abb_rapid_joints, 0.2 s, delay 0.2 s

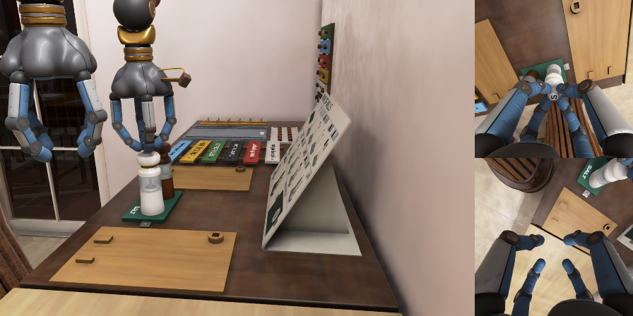R joints 71 59 -104 123 57 -96 68, 516 -275 241, 0 0 -100, 97 -25 0, 60, tips 0 -40 179, 40 0 179, 0 40 179, -40 0 179. L joints 12 87 -124 99 80 -57 -149, 565 -43 182, 0 0 -100, 50 -87 0, 19, tips 0 20 178, 19 0 178, 0 -19 178, -19 0 178. Torso joints 563. Base. Camera 862 -802 390, -11 95 -30, 99 11 -1
T_ROB_R: MoveAbsJ [71.3,59.2,-103.9,123.3,56.8,-96.0,68.2], vmax, fine, tool0;
T_ROB_R: g_MoveTo 59.9;
T_ROB_R: Set_thumb [0.0,-39.7,179.1];
T_ROB_R: Set_index [39.9,0.0,178.7];
T_ROB_R: Set_middle [-0.2,39.8,178.5];
T_ROB_R: Set_ring [-39.9,-0.3,179.1];
T_ROB_L: MoveAbsJ [12.1,87.4,-124.1,99.3,80.3,-57.1,-149.2], vmax, fine, tool0;
T_ROB_L: g_MoveTo 19.2;
T_ROB_L: Set_thumb [0.0,19.8,177.8];
T_ROB_L: Set_index [19.2,0.3,178.2];
T_ROB_L: Set_middle [-0.2,-19.0,178.4];
T_ROB_L: Set_ring [-19.4,0.3,178.2];
Set_torso [563.2];
Set_base [0.0,0.0,0.0];

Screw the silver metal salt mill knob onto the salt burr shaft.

T_ROB_R: g_MoveTo 60.1;
T_ROB_R: Set_thumb [0.0,-39.8,179.1];
T_ROB_R: Set_index [39.4,0.6,178.9];
T_ROB_R: Set_middle [-0.3,39.9,178.5];
T_ROB_R: Set_ring [-40.0,-0.3,179.1];
T_ROB_L: MoveAbsJ [12.5,86.9,-123.7,99.5,79.4,-57.5,-143.3], vmax, fine, tool0;
T_ROB_L: g_MoveTo 20.8;
T_ROB_L: Set_thumb [0.0,21.1,177.9];
T_ROB_L: Set_index [20.4,0.3,178.3];
T_ROB_L: Set_middle [0.0,-20.3,178.6];
T_ROB_L: Set_ring [-20.6,0.1,178.4];
